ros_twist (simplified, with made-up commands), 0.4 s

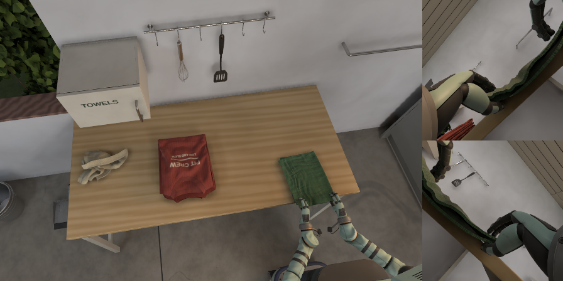R 498 -85 814, 86 6 -50, 50 3 87, 23, tips 13 22 104, 18 57 105, 4 58 105. L 494 80 812, 86 -3 -50, -50 2 -86, 22, tips 13 -23 105, 18 -56 105, 4 -59 106. Base. Camera 138 614 2335, 46 -7 -89, -14 -99 0

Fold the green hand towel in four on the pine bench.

right_twist: {linear: {x: -0.008, y: 0.000, z: -0.003}, angular: {x: -0.01, y: 0.03, z: 0.00}}
right_gripper: {position: 0.010}
right_thumb: {thumb_x: 0.000, thumb_y: 0.010, thumb_z: -0.001}
right_index: {index_x: 0.000, index_y: -0.014, index_z: 0.000}
right_middle: {middle_x: 0.000, middle_y: -0.015, middle_z: 0.000}
left_twist: {linear: {x: -0.007, y: -0.001, z: -0.002}, angular: {x: 0.00, y: 0.04, z: 0.00}}
left_gripper: {position: 0.009}
left_thumb: {thumb_x: 0.000, thumb_y: -0.011, thumb_z: 0.000}
left_index: {index_x: 0.000, index_y: 0.014, index_z: 0.000}
left_middle: {middle_x: 0.000, middle_y: 0.020, middle_z: 0.000}
cmd_vel: {linear: {x: 0.000, y: 0.000}, angular: {z: 0.000}}
